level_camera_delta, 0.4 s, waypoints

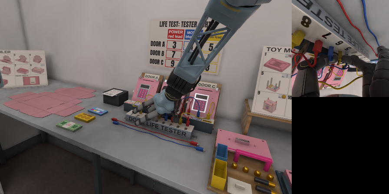R 79 345 710, -18 79 59, -95 1 -30, 7, tips 0 -18 156, 30 112 166, 0 12 159, -30 113 166. Base. Camera 402, 2 34 94, 100 -5 0

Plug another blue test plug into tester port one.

R500500498500500500493t500508497i500497502m500487495r500495503 B500500500
